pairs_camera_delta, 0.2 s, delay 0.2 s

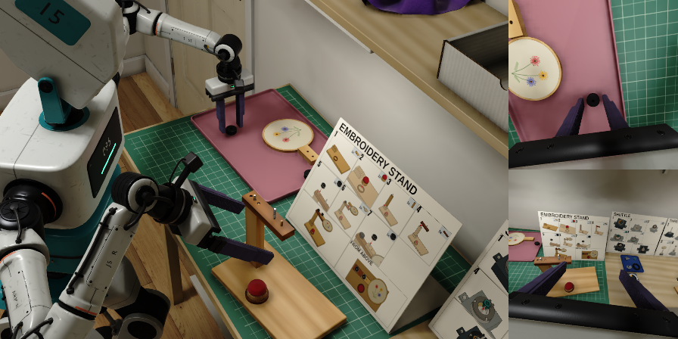R -7 114 1290, 71 30 63, 38 60 -70, 128. L -68 -129 2041, 0 75 66, -88 32 -35, 45. Base. Camera 1275, 0 -76 -65

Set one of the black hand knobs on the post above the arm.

R: position x=+0 y=+0 z=+0 | L: position x=+0 y=+10 z=+9 rotation rx=+0.0 ry=+0.1 rz=-0.1 | base forward=+0 left=+0 turn_left=+0.0
